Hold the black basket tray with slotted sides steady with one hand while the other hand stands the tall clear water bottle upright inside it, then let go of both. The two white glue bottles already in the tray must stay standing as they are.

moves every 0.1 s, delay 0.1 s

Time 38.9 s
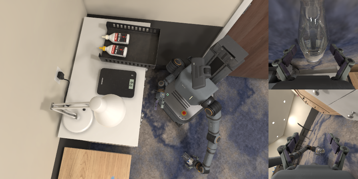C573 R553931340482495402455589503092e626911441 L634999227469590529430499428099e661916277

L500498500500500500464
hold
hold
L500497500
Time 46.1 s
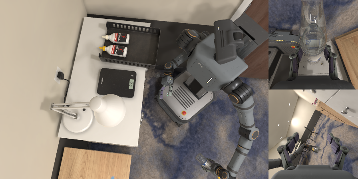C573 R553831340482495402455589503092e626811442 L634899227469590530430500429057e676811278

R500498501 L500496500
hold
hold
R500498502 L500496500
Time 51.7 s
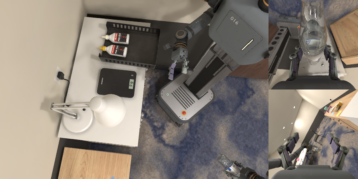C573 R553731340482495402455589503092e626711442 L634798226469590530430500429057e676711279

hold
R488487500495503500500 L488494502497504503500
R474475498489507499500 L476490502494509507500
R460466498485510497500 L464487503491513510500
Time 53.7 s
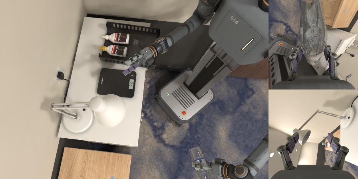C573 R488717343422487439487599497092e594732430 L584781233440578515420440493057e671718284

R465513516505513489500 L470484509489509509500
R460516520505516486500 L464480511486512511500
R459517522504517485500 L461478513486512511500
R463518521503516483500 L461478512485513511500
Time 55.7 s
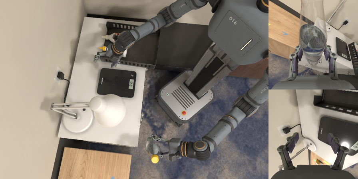C573 R458747364447584487585553493092e544727425 L518746256412546509488458590057e631731302

R516509512501502477500 L463497520481510505500
R518512512501502478500 L463504522480510504500
R520514512500502478500 L463509523481509503500
R519515511500502480500 L466514522483508502500
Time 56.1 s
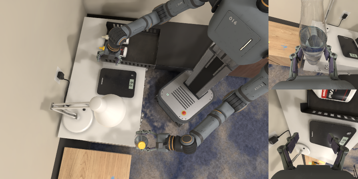C573 R463751368472595489596527491092e537723426 L503745263410543510502481598057e619729307

R519515510500502482500 L472517519487507502500
R516512507500501487500 L481518513492504501500
R513509505500501491500 L489515507496502500500
R509505502500501495500 L497509503
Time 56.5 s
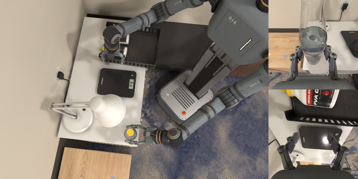C573 R469756372494599490599505489092e535721427 L492751270410542511511499599057e610726311

hold
R503499500500500499500
hold
hold
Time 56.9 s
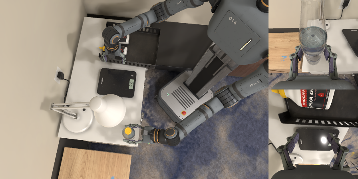C573 R471758372499599490599500488092e535721427 L490754271410543511512500599057e609726311

hold
hold
R503498500
L504497500
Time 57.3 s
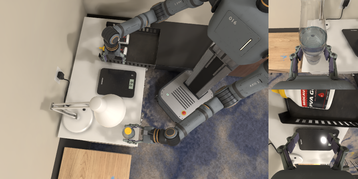C573 R471758372499599490599500488092e535721426 L490754271410543511512500599057e609726311

R503498500
hold
hold
hold
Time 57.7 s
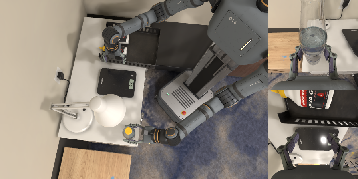C573 R471758372499599490599500488092e535721426 L491754271410543510511500599057e609726311

R502509500503500500500 L502502500499500501500
R502520501506500500500 L502507500
R503529501506500500500 L502510500
R503531500504500500500 L502510499
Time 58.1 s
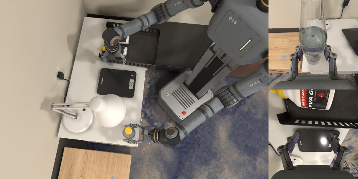C573 R471761372499600493599500488092e536722424 L491755271410543510512500599057e609726311

R503532500 L502507500
R502530501 L502504501
R502523501 L502501501
R502515501 L502501501
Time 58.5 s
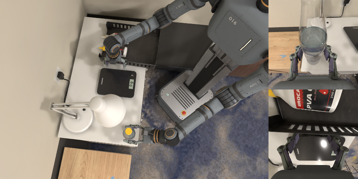C573 R471773372500600496599500488092e539725420 L491759270410542510511501599057e609726311

R502509500 L502500500
R502506500 L502500500
hold
L502499500
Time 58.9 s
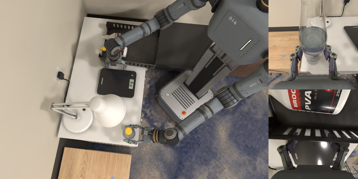C573 R471778372500600496599500488092e540726420 L490760271410542510511501599057e609726310

hold
hold
hold
hold
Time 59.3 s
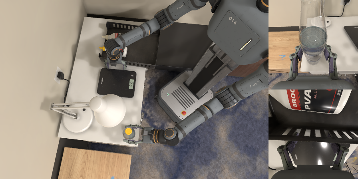C573 R471778372499600496599500488092e540726420 L490760271410542510511501599057e609726310

L503499500
L503500500
L502501500
L502501500
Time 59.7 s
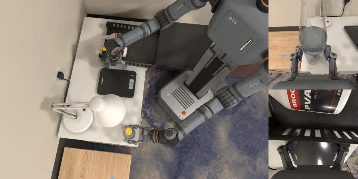C573 R471778372499600496599500488092e540726420 L491761270410542510511501599057e609726310

L502500500
L502501501
L502502501
L502498500
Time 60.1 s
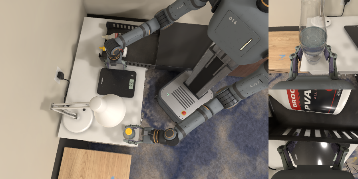C573 R471778373499600496599500488092e540726420 L490761270410542510511500599057e609725310

hold
hold
hold
hold
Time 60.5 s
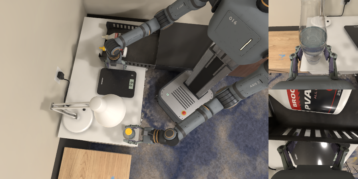C573 R471778372500600496599500488092e540726419 L490761270410543510511500599057e609725310

hold
R502498494 L502499501500500501540
R501499487 L502499501500500501540
R502499479 L502499500500500500540
